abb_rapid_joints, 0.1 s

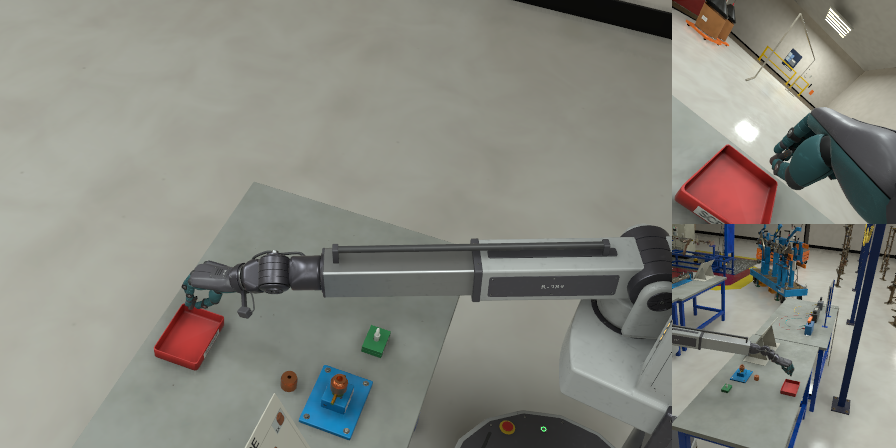R joints -27 82 285 -27 -27 32, 897 397 960, 36 8 -93, 91 20 37, 5, tips 15 38 122, 23 58 122, 6 58 123, -8 29 64, -17 31 56. Torso joints 706. Camera 158 1344 2378, 29 -66 -70, -88 -47 8
MoveAbsJ [-26.8,82.4,285.3,-27.3,-27.2,32.4], vmax, fine, tool0;
g_MoveTo 5.4;
Set_thumb [15.0,37.6,121.8];
Set_index [23.1,58.3,122.0];
Set_middle [6.0,57.7,122.9];
Set_ring [-8.1,28.9,64.1];
Set_little [-17.1,31.3,56.2];
Set_torso [706.0];

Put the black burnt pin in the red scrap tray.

MoveAbsJ [-26.9,80.9,296.1,-31.2,-26.1,36.9], vmax, fine, tool0;
g_MoveTo 0.0;
Set_thumb [15.3,49.9,117.2];
Set_index [22.2,53.7,121.2];
Set_middle [5.7,51.3,120.1];
Set_ring [-8.3,29.2,62.8];
Set_little [-16.3,30.4,57.3];
